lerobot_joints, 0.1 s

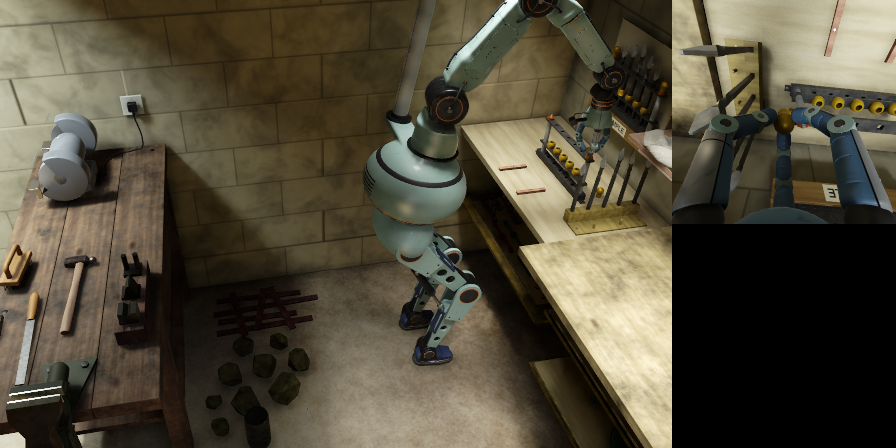R joints 11 19 110 0 41 -76, 431 -99 915, 2 -4 -100, 43 90 -3, 20, tips 0 -18 146, 16 9 146, -16 9 145. Torso joints 242. Base. Camera -709 -1612 1963, 16 77 -62, 98 -20 0
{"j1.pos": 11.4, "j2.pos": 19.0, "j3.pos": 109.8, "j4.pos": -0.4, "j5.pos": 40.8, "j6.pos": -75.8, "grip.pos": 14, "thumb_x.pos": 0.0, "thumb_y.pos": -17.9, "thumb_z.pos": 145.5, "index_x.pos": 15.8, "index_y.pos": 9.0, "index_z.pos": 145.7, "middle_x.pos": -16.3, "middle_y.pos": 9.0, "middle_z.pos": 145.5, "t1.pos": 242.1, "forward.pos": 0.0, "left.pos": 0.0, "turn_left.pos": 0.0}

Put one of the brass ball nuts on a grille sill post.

{"j1.pos": 9.2, "j2.pos": 19.6, "j3.pos": 105.6, "j4.pos": 0.6, "j5.pos": 45.2, "j6.pos": -81.3, "grip.pos": 4, "thumb_x.pos": 0.0, "thumb_y.pos": -9.8, "thumb_z.pos": 141.7, "index_x.pos": 4.7, "index_y.pos": 2.7, "index_z.pos": 139.7, "middle_x.pos": -5.3, "middle_y.pos": 3.1, "middle_z.pos": 140.4, "t1.pos": 242.1, "forward.pos": 0.0, "left.pos": 0.0, "turn_left.pos": 0.0}
